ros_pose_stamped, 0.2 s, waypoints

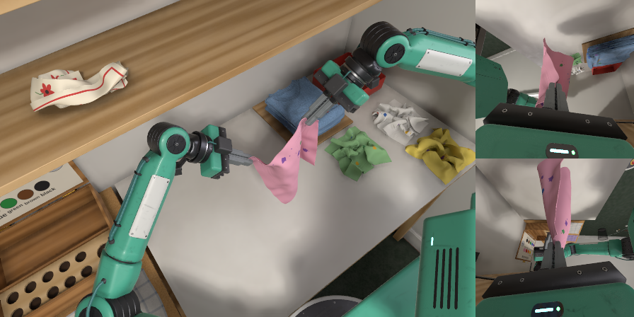R 495 -96 373, 12 71 -70, -98 -4 -22, 3. L 534 53 287, -24 -73 -64, 87 -45 19, 2. Base. Camera 134 279 938, 52 -26 -81, -53 -84 -7
right_pose: {position: {x: 0.4953, y: -0.0959, z: 0.3731}, orientation: {x: -0.694, y: 0.606, z: 0.202, w: 0.333}}
right_gripper: {position: 0.0026}
left_pose: {position: {x: 0.5338, y: 0.0532, z: 0.2866}, orientation: {x: 0.794, y: 0.436, z: -0.308, w: 0.290}}
left_gripper: {position: 0.0019}
base: {forward: 0.0000, left: 0.0000, turn_left: 0.000}

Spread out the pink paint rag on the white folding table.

right_pose: {position: {x: 0.5054, y: -0.0965, z: 0.3606}, orientation: {x: -0.699, y: 0.598, z: 0.185, w: 0.346}}
right_gripper: {position: 0.0000}
left_pose: {position: {x: 0.5378, y: 0.0658, z: 0.2867}, orientation: {x: 0.790, y: 0.468, z: -0.252, w: 0.306}}
left_gripper: {position: 0.0000}
base: {forward: 0.0001, left: 0.0001, turn_left: 0.000}
